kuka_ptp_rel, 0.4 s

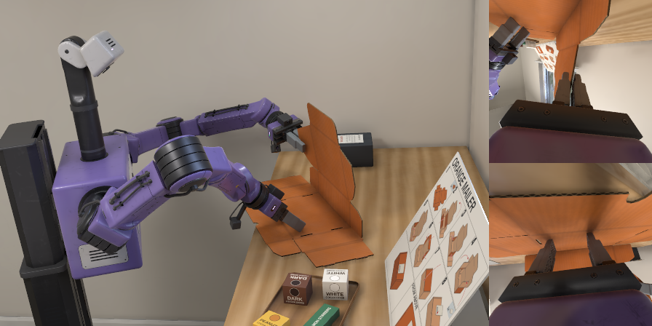R joints 138 35 43 128 -107 -50 103, 517 -94 21, 67 19 -71, -28 96 0, 60. L joints 77 53 113 90 -32 -52 -47, 616 113 143, 33 -90 -27, 94 31 13, 10. Torso joints 568. Base. Camera 204 -1480 742, 14 92 -36, 98 -18 -10

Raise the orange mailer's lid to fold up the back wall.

R: PTP_REL {A1 -0.02, A2 -0.04, A3 0.01, A4 -0.06, A5 0.04, A6 0.02, A7 -0.04}
R: GRIP(60.6)
L: PTP_REL {A1 -2.20, A2 13.75, A3 -5.01, A4 23.36, A5 -27.07, A6 21.75, A7 -8.29}
L: GRIP(9.2)
